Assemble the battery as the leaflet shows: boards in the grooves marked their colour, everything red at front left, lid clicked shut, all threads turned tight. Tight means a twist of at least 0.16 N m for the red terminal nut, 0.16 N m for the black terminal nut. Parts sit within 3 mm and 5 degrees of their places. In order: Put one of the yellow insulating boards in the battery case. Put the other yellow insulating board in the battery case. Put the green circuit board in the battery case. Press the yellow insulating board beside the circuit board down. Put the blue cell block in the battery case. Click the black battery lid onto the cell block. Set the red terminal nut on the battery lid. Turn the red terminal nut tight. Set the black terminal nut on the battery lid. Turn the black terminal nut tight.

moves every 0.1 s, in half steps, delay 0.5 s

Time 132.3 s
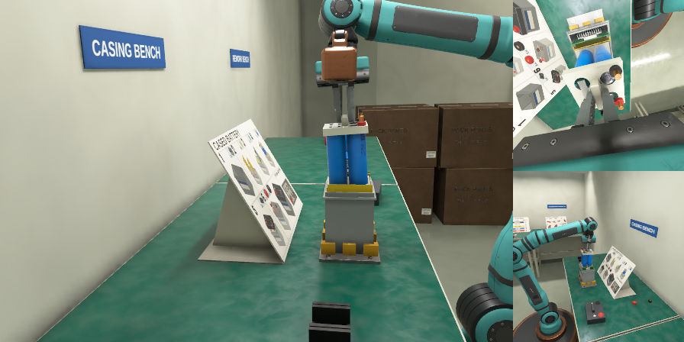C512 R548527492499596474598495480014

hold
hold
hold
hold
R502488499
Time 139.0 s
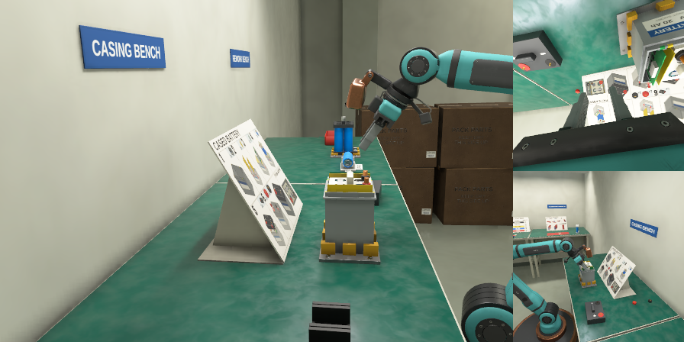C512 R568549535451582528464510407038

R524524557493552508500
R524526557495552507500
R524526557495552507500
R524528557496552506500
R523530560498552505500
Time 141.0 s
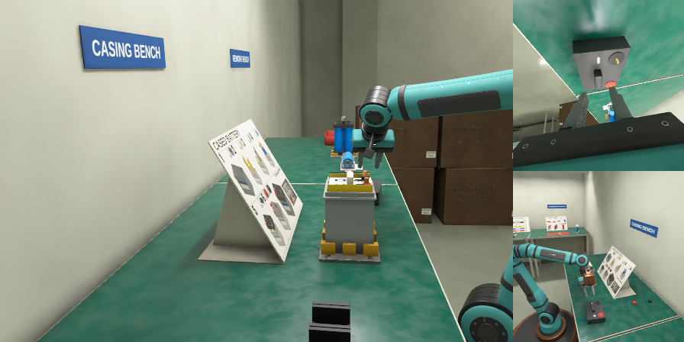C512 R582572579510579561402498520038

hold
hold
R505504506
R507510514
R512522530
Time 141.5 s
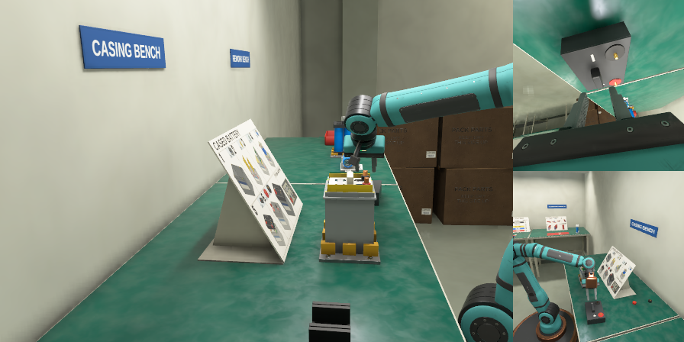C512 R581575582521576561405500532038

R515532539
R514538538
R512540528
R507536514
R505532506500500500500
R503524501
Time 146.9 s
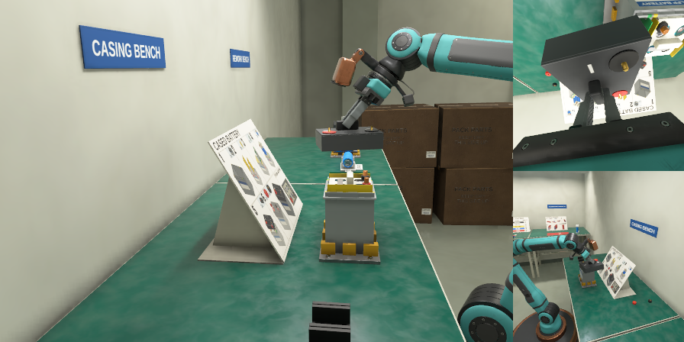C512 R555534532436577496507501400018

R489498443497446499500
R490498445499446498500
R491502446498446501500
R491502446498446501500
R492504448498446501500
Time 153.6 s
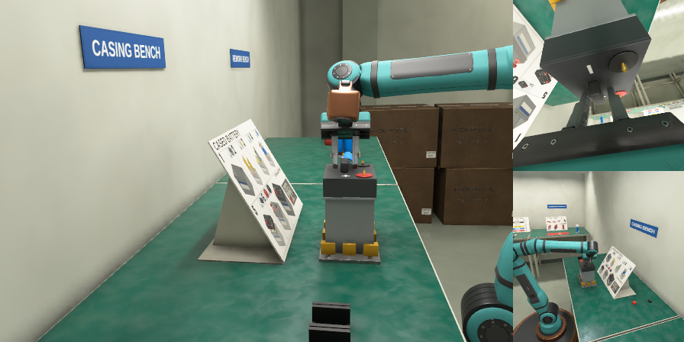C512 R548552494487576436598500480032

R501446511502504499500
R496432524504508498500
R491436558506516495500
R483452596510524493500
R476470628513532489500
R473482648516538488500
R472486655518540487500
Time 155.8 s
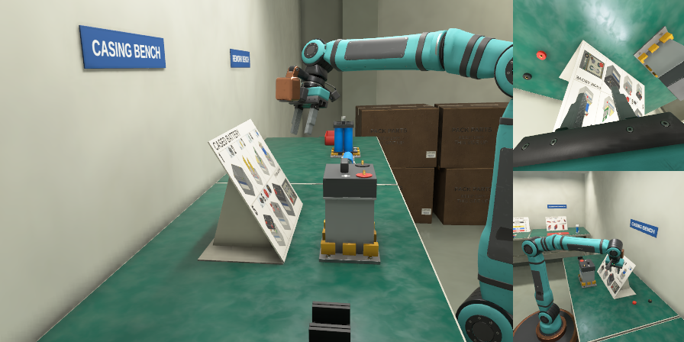C512 R529545574472591471560494421045

R445608574515506472500
R441616543522496471500
R436614503526486471500
R440608474530480474500
R450586462526480480500
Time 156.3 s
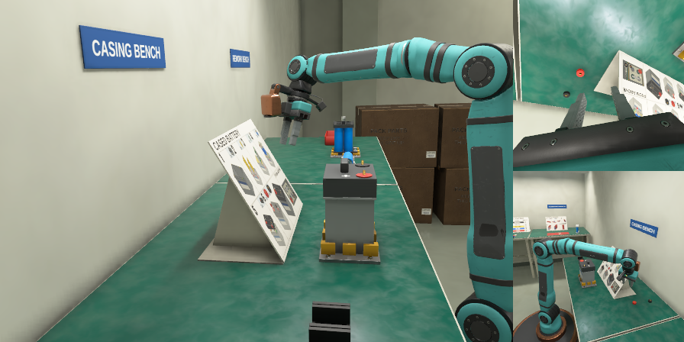C512 R522559600476595480545492411045

R464560464520484486500
R479534477
hold
R497504495502498499500
hold
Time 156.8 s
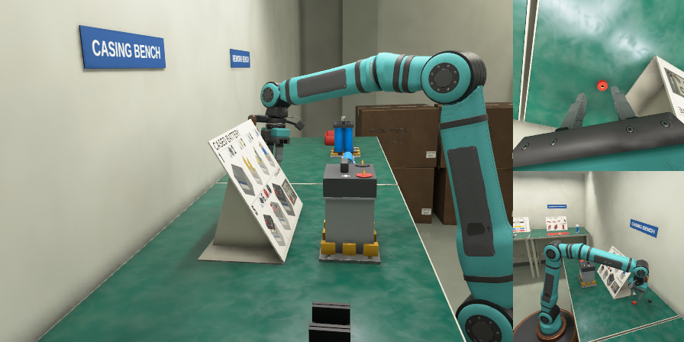C512 R510581606495600493548496412045

hold
hold
hold
R501496497
R498496496
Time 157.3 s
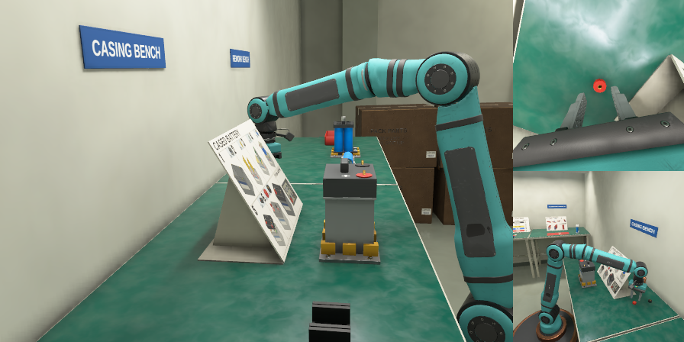C512 R506587602500600500553500415045

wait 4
R503512496
R504528496
R506542495
R504546496
R504542496
R503534496
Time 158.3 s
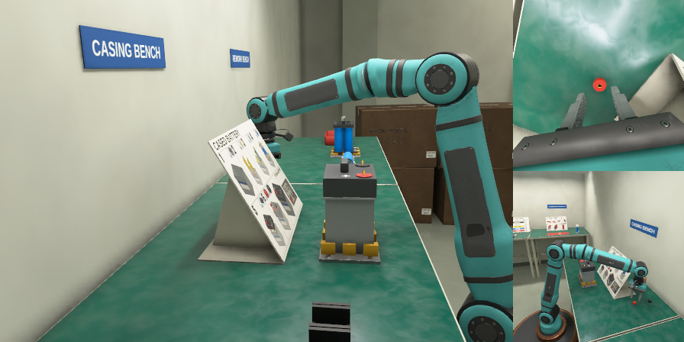C512 R506587602500600500553500415045

R503526496
R501516497
hold
hold
hold
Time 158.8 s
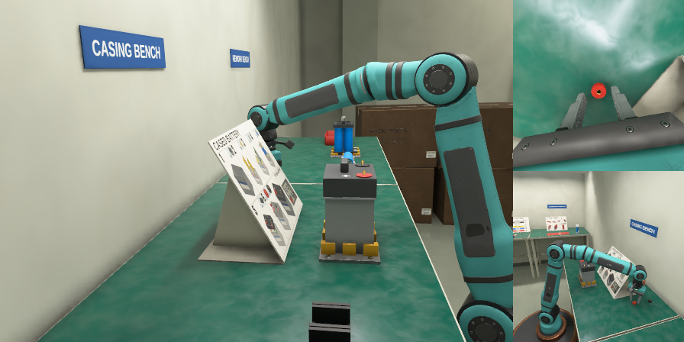C512 R506595602500600500553500415045

R502498499
hold
hold
hold
R501498497500500500460
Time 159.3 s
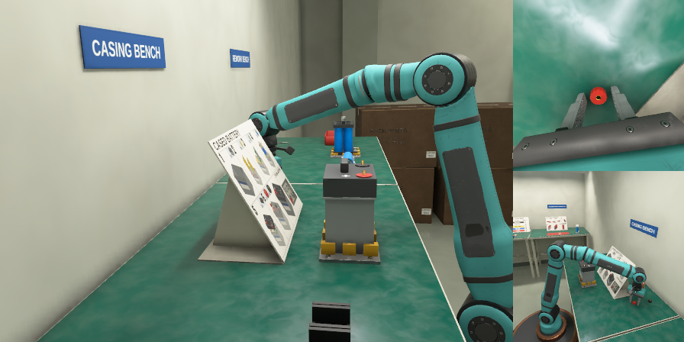C512 R507598602500600500553500415045

R501498497500500500460
R501498497500500500460
R501496497500500500473
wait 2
R501482497
R502466499
R503434501500504500500
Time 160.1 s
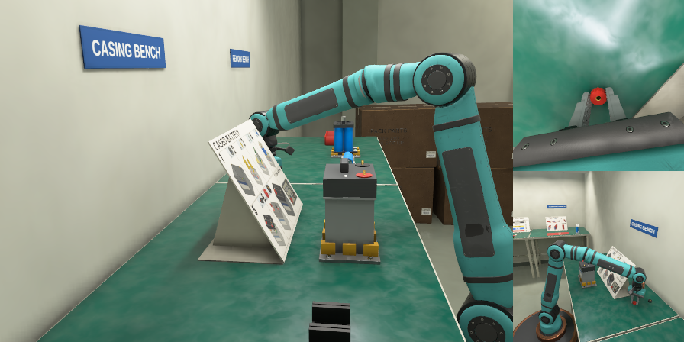C512 R506598602500600500553500415027

R503406505500510500500
R504380513500520500500
R506364521500530500500
R508356521502534499500
R509354509502536499500
R512358483502528499500
R517366454500518500500
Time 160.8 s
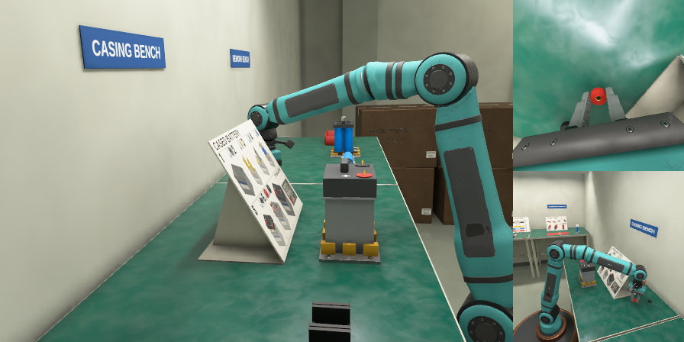C512 R507589602500600499550500414027

R524382423500504500500
R530396398500494500500
R537412381500484500500
R542426374500476500500
R549438369498470501500
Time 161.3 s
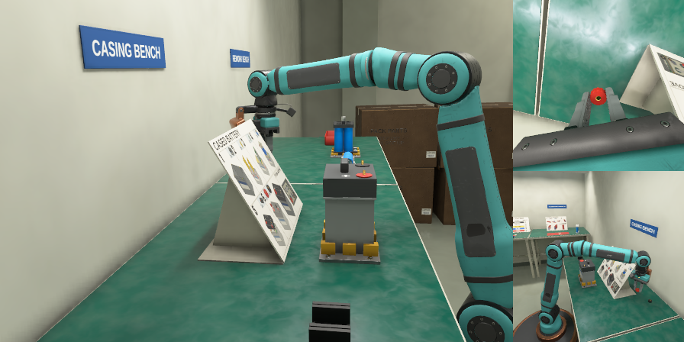C512 R508562604500600500531500405027

R554446366498468501500
R558454364498466501500
R561462362500464500500
R561468362500462500500
R563472362499462498500
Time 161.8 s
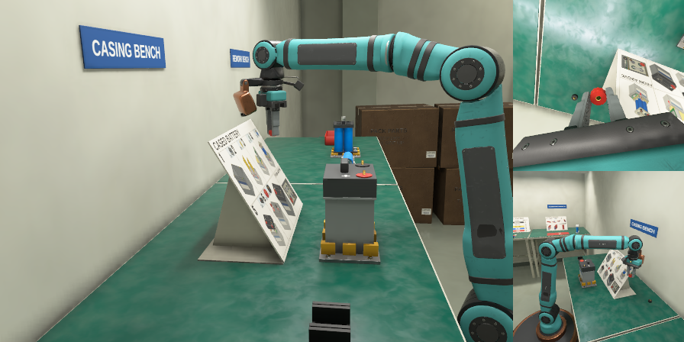C512 R514544585500600501538501407027

R565476361497462499500
R565480361497462499500
R565486361498464501500
R565492361498464501500
R562498360498466501500
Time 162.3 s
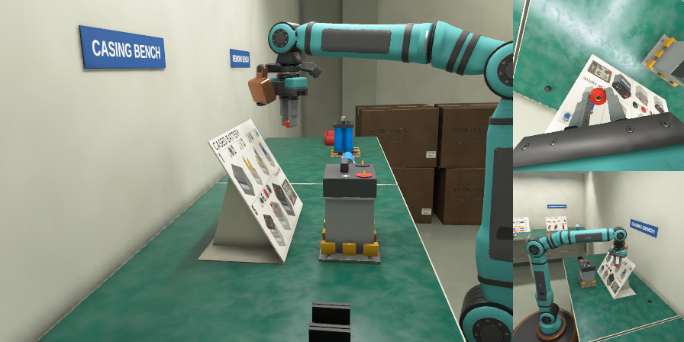C512 R525536559500600501558501419027

R560504361497466499500
R557510358497468499500
R555516359497470499500
R550524357498472501500
R548528358498472501500
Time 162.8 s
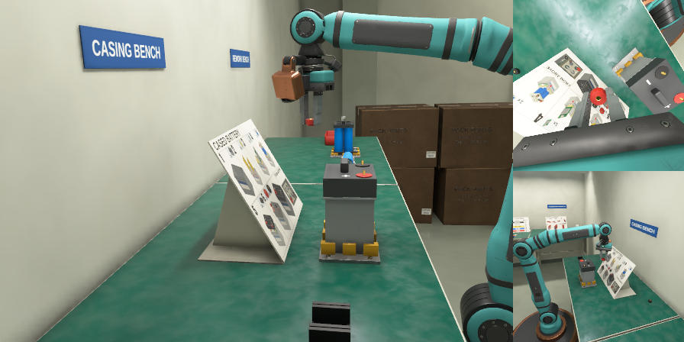C512 R537533532500600501576501435027

R545532361498474501500
R541532368497476499500
R536532388497480499500
R528532412497484499500
R517532445
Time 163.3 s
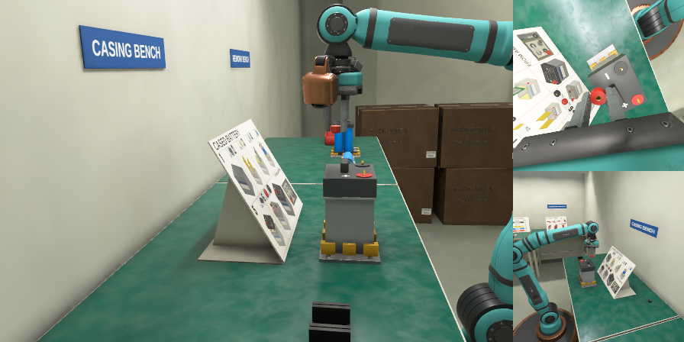C512 R547535505500600501588500452027

R510528471
R505524487
R502516495
hold
hold
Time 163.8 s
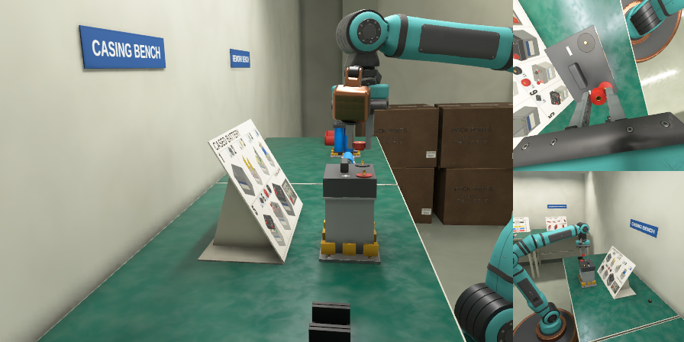C512 R554542483500600501594500466027

hold
hold
hold
hold
R503498501
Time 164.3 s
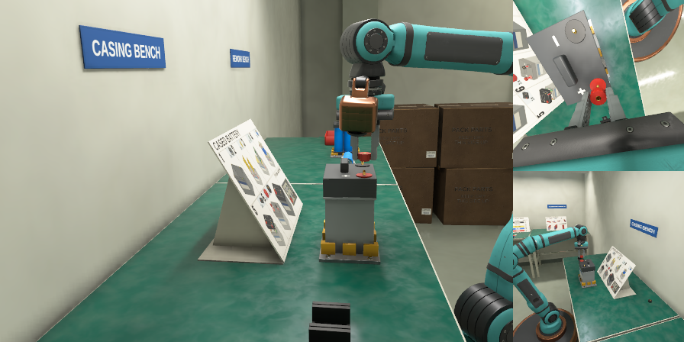C512 R555546481500600500594500467027

R504500503
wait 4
R502500499
R502502499
R502508499
R500514500
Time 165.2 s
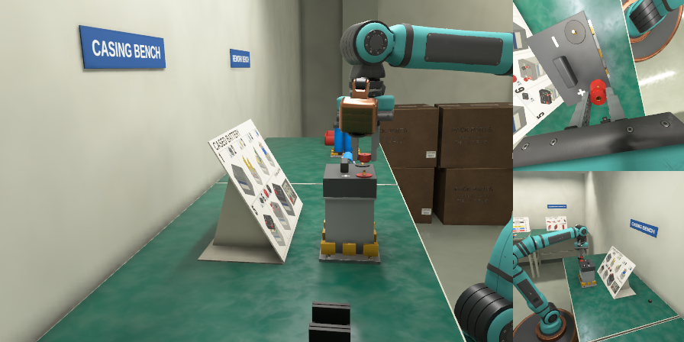C512 R555546481500600500594500467027

R500518500
R500518500
R502516499
R502516499
R502514499
R502512499
R502508499
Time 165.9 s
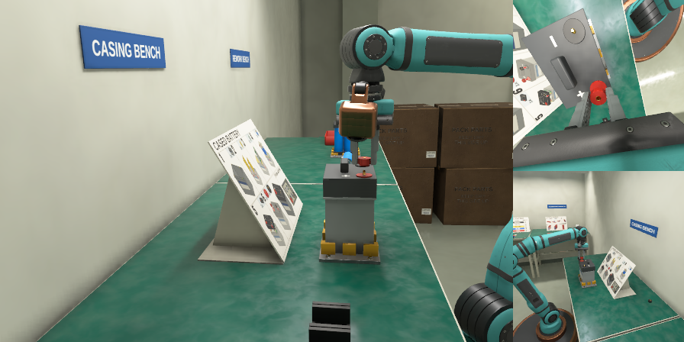C512 R555549481500600500594500467027

R502506499
hold
hold
R502502499500544500500
R502502499500588500500
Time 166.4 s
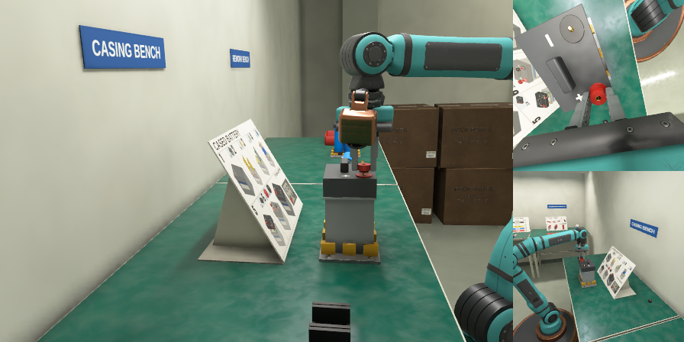C512 R555552481500600500594500467027

R502502499500626500500
R502502499500642500500
R502502499500648500500
R502502499500650500500
R502502499500650500500
R502502499500650500500
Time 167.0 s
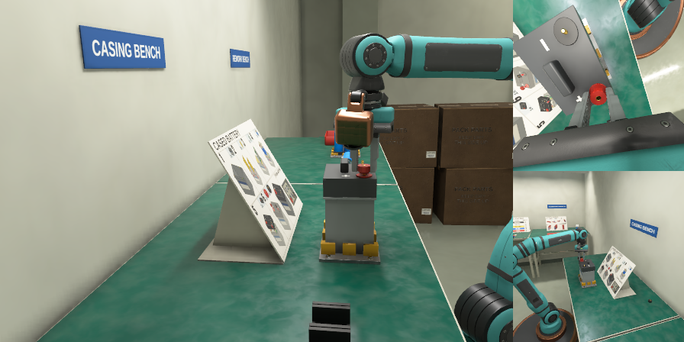C512 R555552481500600500584500445027

R502502499500650500500
R502502499500650500500
R502502499500650500500
R502502499500650500500
R502502499500650500500
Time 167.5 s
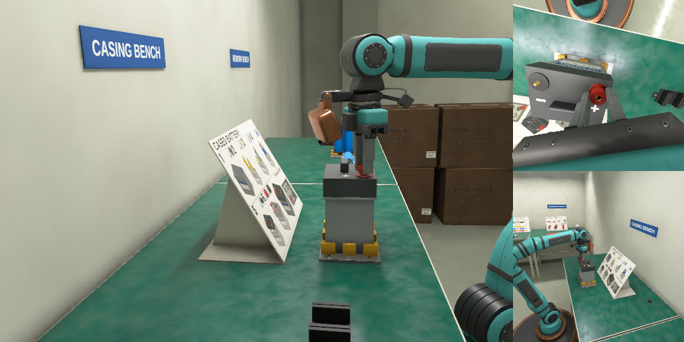C512 R555552481500600500502500400027

R502502499500650500500
R502502499499650498500
R502502499499650498500
R502502499499650498500
R502502499500650500500
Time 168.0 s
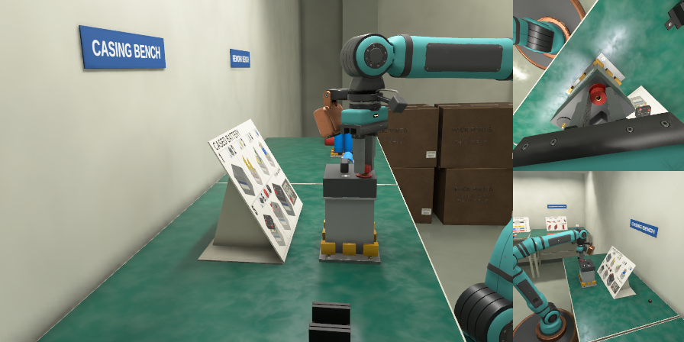C512 R555552481500600500417500444027

R502502499500650500500
R502502499500642500500
R502502499500606500500
hold
hold
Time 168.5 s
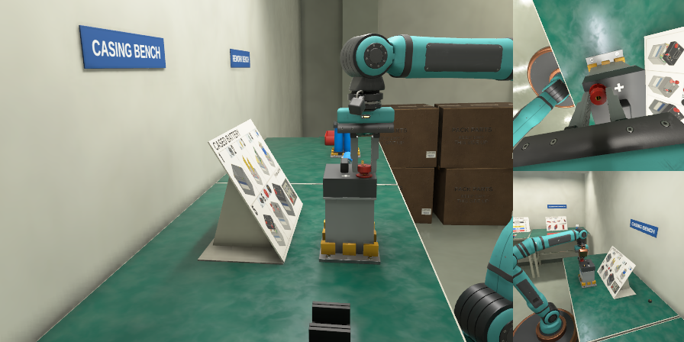C512 R555552481500600500408500539027

R502502499500510500500
hold
hold
hold
R502502499500500500510
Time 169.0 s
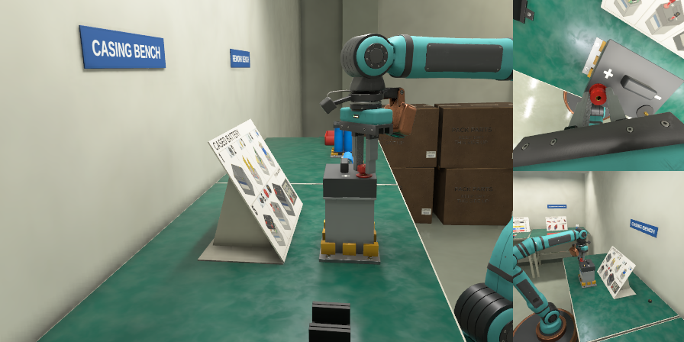C512 R555552481500600500458500591027

R502502499500500500509
hold
hold
R502498499500492500500
R502498499500454500500
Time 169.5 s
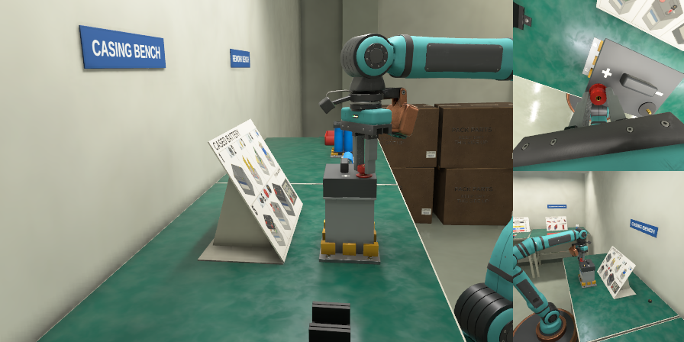C512 R555552481500600500461500592028

R500496500500408500500
R500496500500370500500
R502498499500352500500
R502498499500346500500
R502498499500344500500
R502498499500344500500
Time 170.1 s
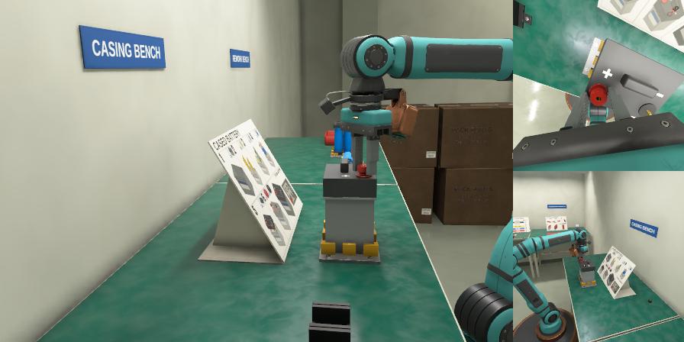C512 R555553481500600500452500588036

R502498499500344500500
R502498499500344500500
R503498501500342500500
R503498501500342500500
R503498501498342501500
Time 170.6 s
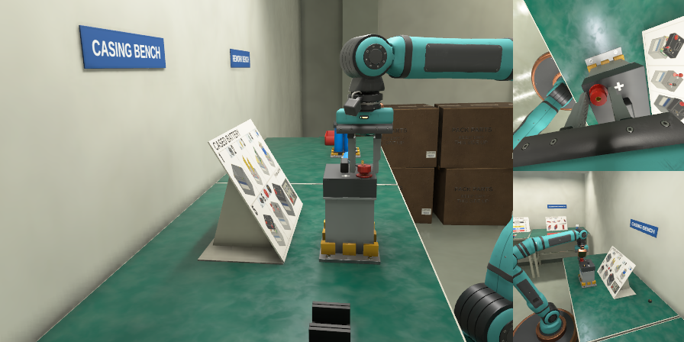C512 R555552481500600500400500509036

R502496499498344501500
R502496499498344501500
R502498499499344503500
R502498499501344502500
R503498501500344500500
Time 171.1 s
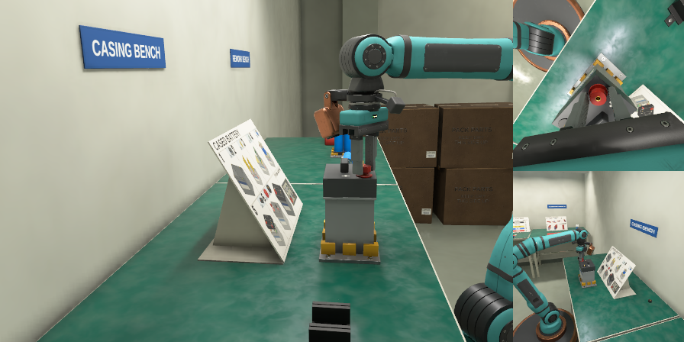C512 R555552481501600500443501418036

R502498499500344500500
R502498499500344500500
R502498499500344500500
R502498499500344500500
R503498501500344500500
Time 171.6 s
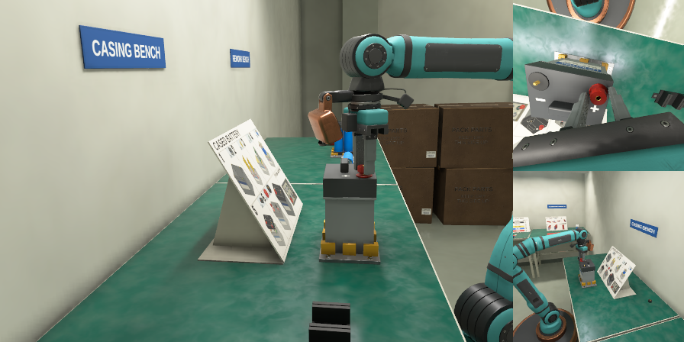C512 R555552481500600500542500409036

R502498499500344500500
R502498499500344500500
R502498499500344500500
R502498499500344500500
R502498499502344499500
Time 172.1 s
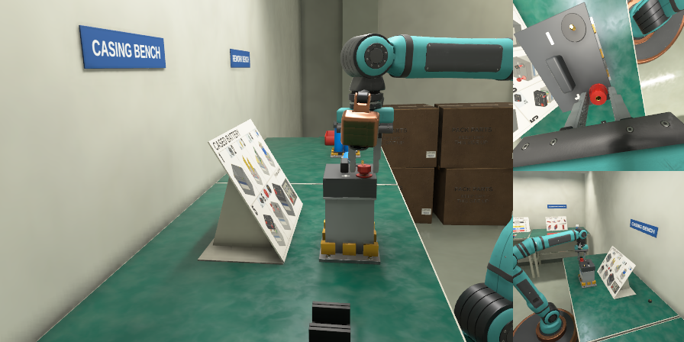C512 R555552481500600500600500490036

R502498499502350499500
R500500500502390499500
R500500500500434500500
hold
R503498501500492500464
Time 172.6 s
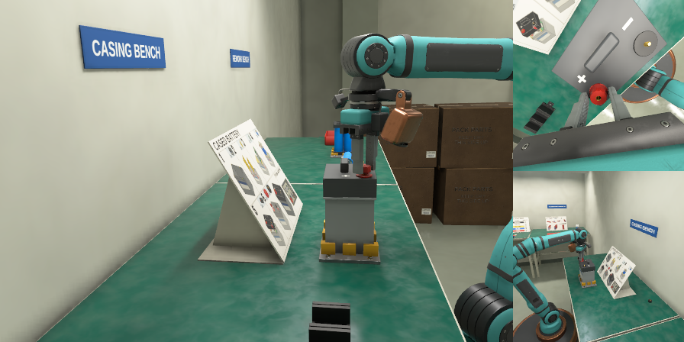C512 R555552481499600500559501581036

hold
hold
hold
R502498499500508500500
R502498499500546500500
